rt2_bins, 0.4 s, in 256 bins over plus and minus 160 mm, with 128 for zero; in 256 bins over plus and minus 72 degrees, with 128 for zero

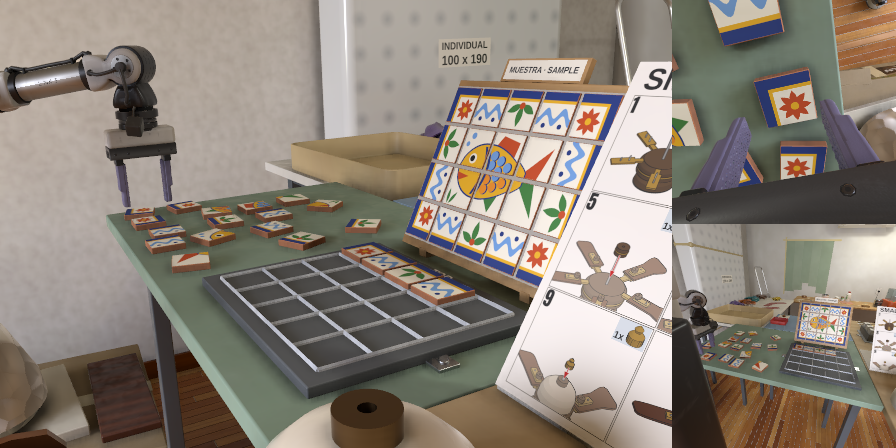R 578 134 51, 0 0 -100, -98 20 0, 60. Base. Camera 181 -928 285, 59 77 -26, 79 -62 -4

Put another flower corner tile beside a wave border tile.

0 125 126 109 128 128 128 116 128 128 128
